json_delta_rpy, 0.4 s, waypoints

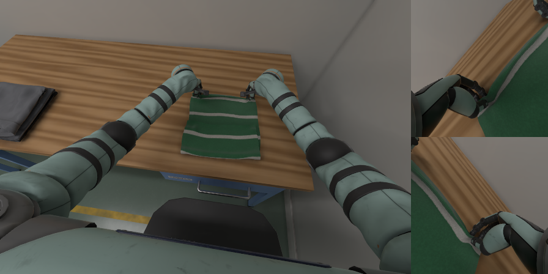R 657 -110 813, 0 0 -100, 99 11 0, 0, tips 15 35 102, 25 45 104, 4 49 104. L 644 132 813, 0 0 -100, -100 5 0, 0, tips 15 -36 101, 23 -48 104, 4 -49 104. Base. Head 8 55. Camera 112 10 1383, 49 8 -87, 14 -99 -1

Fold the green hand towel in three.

{"right": {"position": {"x": -4.0, "y": -0.6, "z": -2.0}, "rotation": {"roll": -0.1, "pitch": 0.2, "yaw": 0.0}, "thumb": {"thumb_x": 2.0, "thumb_y": 23.5, "thumb_z": -12.0}, "index": {"index_x": -8.0, "index_y": -15.0, "index_z": -6.7}, "middle": {"middle_x": 0.0, "middle_y": -10.1, "middle_z": -3.9}}, "left": {"position": {"x": -2.0, "y": -0.3, "z": -2.0}, "rotation": {"roll": 0.0, "pitch": 0.1, "yaw": 0.0}, "thumb": {"thumb_x": 1.0, "thumb_y": -22.3, "thumb_z": -11.4}, "index": {"index_x": -6.5, "index_y": 16.2, "index_z": -7.7}, "middle": {"middle_x": 0.5, "middle_y": 8.0, "middle_z": -3.2}}, "base": {"forward": 0.2, "left": 0.0, "turn_left": 0.0}}
